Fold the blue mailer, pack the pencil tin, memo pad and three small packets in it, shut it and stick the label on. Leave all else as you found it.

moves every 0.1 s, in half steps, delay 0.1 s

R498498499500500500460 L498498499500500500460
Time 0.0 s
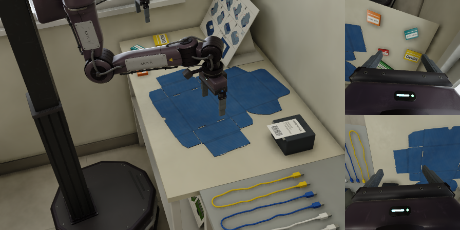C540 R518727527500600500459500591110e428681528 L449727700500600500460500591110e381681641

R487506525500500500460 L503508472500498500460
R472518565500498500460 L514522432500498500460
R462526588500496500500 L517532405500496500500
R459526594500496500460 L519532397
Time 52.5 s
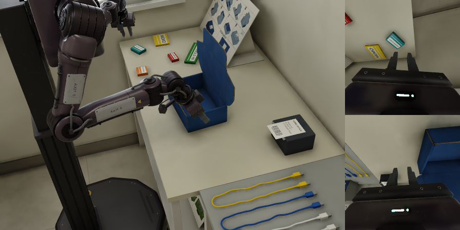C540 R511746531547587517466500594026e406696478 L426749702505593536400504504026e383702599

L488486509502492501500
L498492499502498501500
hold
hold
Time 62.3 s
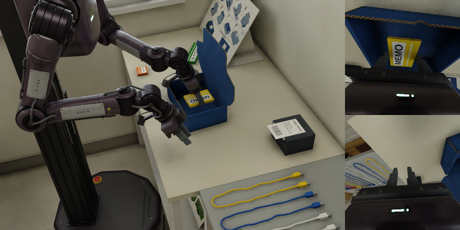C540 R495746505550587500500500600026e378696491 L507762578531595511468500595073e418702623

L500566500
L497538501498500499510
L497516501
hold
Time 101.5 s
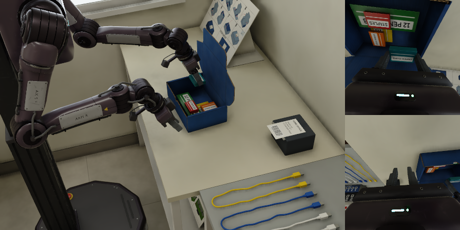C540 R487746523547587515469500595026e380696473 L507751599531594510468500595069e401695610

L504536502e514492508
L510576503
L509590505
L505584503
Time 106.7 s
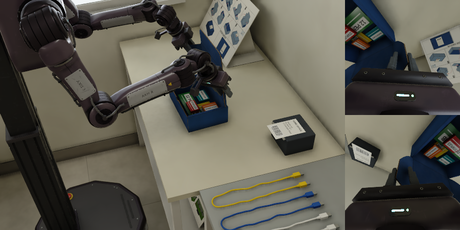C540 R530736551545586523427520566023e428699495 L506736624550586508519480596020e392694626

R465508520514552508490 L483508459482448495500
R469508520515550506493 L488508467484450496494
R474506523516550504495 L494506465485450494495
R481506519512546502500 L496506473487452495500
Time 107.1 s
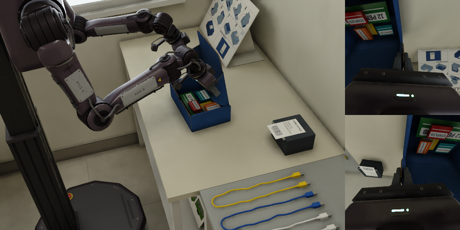C540 R523737556547587516457506590007e425700492 L503737615548587515481494598005e388697622

R490504510505530503500 L495504484494470499500
R493504501501512498500 L495504493502490496500
R486514492505502478500 L487512495509498480500
R476524489510500460500 L476522489515500460500e466470588
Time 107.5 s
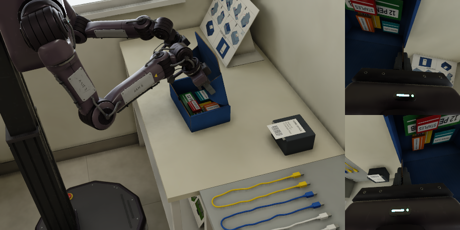C540 R520738559550586512479499598003e426700492 L503738611547586521459501591003e389696623

R470530488514500453500 L469530490517500452500e478466579
R472532489513500450500 L471532491518500450500e496476546
R477534492513500450500 L476536494519500451500
R481536492514500449500 L479538498519500451500
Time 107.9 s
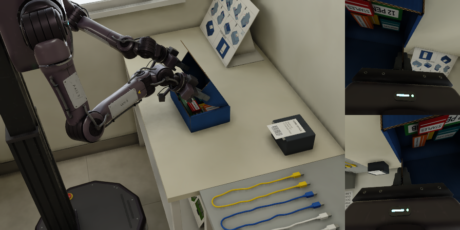C540 R514744557575563520478495597003e419700477 L497744609572563529459505591003e384691638

R485538494514502449500 L483540498519498449500
R487538495514502453500 L485538499518498450500
R490524497507502470500 L488524498513500468500
R495508497501502489500
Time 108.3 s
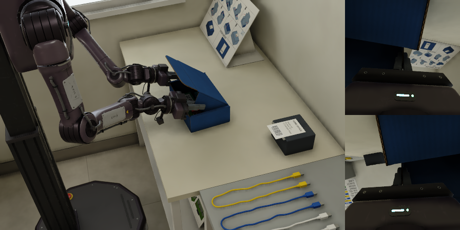C540 R511753556593527526475492597003e414701479 L494753608590528535462509592003e385695628

hold
hold
hold
R498498499500502500513 L498498499501498498513
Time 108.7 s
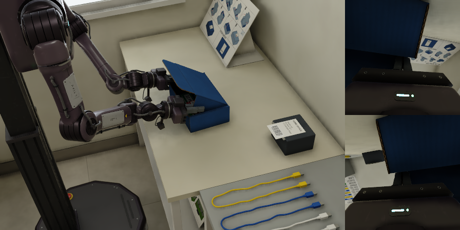C540 R511754556594522526475492596002e414702480 L493754608591523535463508592003e385696626

hold
hold
hold
hold
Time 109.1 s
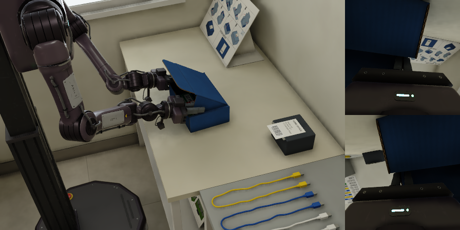C540 R511754556594522526475492596015e414702481 L493754608591522535462508592003e385696625

hold
R496498500498500499500 L495498497
R477492488492492502500 L461490484
R452488474483484507500 L422478467504502502540e464496521
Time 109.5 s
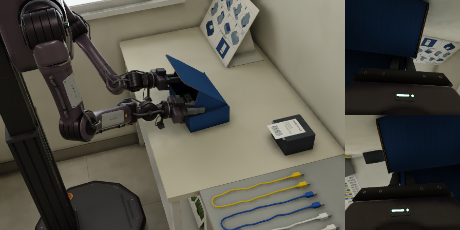C540 R511754556594522526475493597016e414702481 L493754608591522536462508592016e385697625

R433486469485488508500 L417452460520514513540
R429484471494496508484 L437428461538526527534
R454492484 L460414465546530534500
R486498497 L477412467547532534500
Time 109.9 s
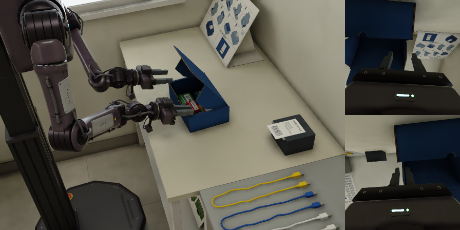C540 R498751550590530531468500595015e409698467 L478744600591528530471491595056e377693635

L493410467548534533500e518466546
L506406467548534533500e532472533
L517402468550532534500e545480517
L522402468550532534500e561486501
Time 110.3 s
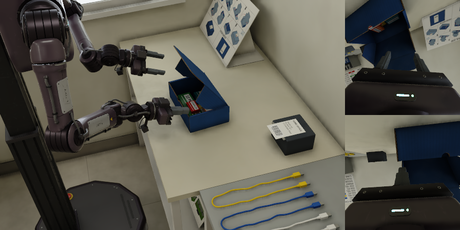C540 R496751550590531530468500595000e408698466 L475725593588543520502454589064e380686645

L520422475539526528500
L518446483527520521500
L518456487523516517500
R500498500 L518456487524516515500e592456497
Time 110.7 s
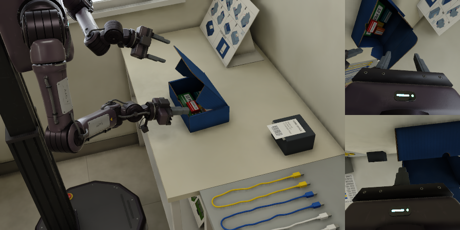C540 R496751549590531530468500595000e408698466 L480708588581556517531434568064e392684644

R516502504498500504500 L534454484528520520500e589444503
R538508509497500505500 L556448485536524526500e551474489
R543512512497500505500 L573454491543528530500
R537510511 L583466497543528530500
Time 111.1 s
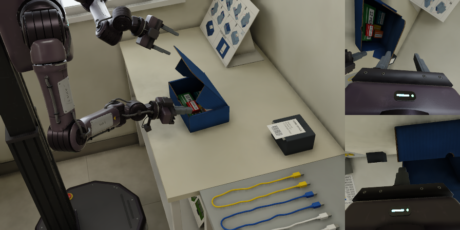C540 R500752551589533530468500595000e410698467 L488698585575564518551427546064e408676643

R525506509 L586486501527518521500
R513508505 L585504502510508507500
R506516501 L566528504502502501500
R501526503 L542546507
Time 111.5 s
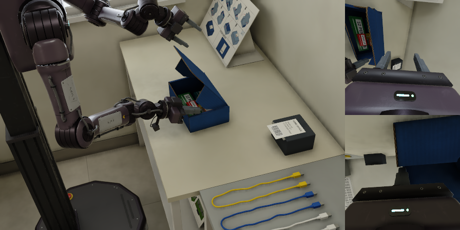C540 R507754552589534530468500595000e413699471 L508695585567571522567430523064e412684626

R497526501 L521538507
L507520504
hold
hold
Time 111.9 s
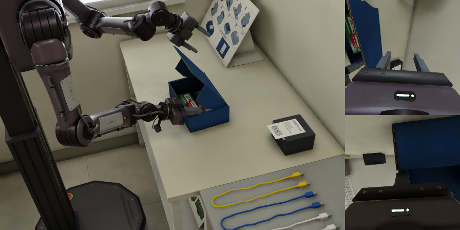C540 R508755553590531530468500595000e414700473 L513701586567571523567430522064e409690617

hold
hold
L500498500
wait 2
L473516490
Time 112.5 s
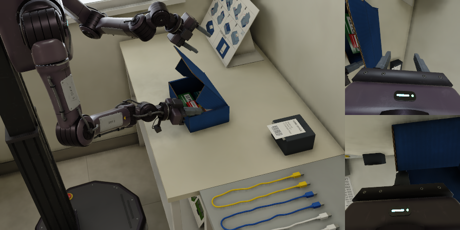C540 R508755553590531530468500595000e414700473 L514702586567571523567429523064e409690617

L447530481
L434536478501500498500
L438536480
L448538483e489498521
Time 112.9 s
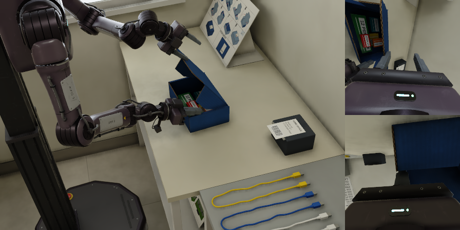C540 R508755553590531530468500595000e414700473 L503708582568570523566429522064e406689623

R494522494 L458542484e485506508
L469552486498500504500
L481564490499500506500
L502570496496500516500
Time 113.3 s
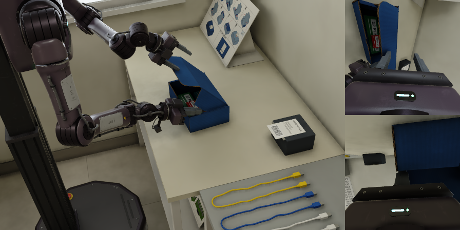C540 R508755553590531530468500595000e414700473 L495718580567570522567429523064e402690626

L519568503493500526500
L528558506488500535500
L531548510485500540477
L531542510485500544500
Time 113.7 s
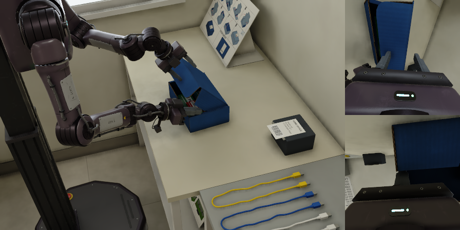C540 R508755553590531530468500595000e414700474 L499730581551584517580446527064e395697613

L528538508485500544500
L516524504490500527500
L504510500496500507500
L499502502
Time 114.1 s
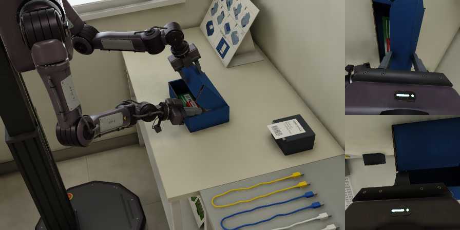C540 R508755553590531530468500595000e414700474 L503737582528595509590470530048e402696599

R494520494
R495506493
R496492486
R500486453
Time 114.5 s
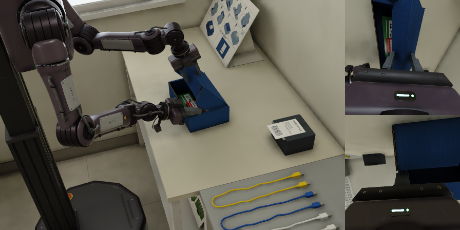C540 R508755553589533530468500595000e414700473 L503737582529595509590470530042e402696599

R505482414 L495502502502500496500
R507470399e501462410 L486516497508500481500
R506458404e505454410 L476532494512500465500
R503468443 L472544494514500457500
